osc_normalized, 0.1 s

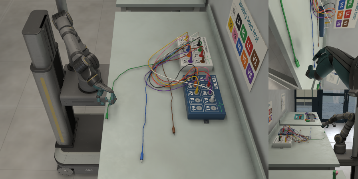R 191 -328 913, 2 -65 -76, 100 2 1, 10, tips 15 23 90, 15 55 91, 5 37 63. Base. Camera 332 -1189 1917, -1 69 -72, 100 1 -1

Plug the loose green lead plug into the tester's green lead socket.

[-0.005, -0.008, -0.023, 0.000, 0.000, 0.000, 0.74, 0.000, 0.000, 0.000, 0.000, 0.000, 0.000, 0.000, 0.000, 0.000, 0.000, 0.000, 0.000]
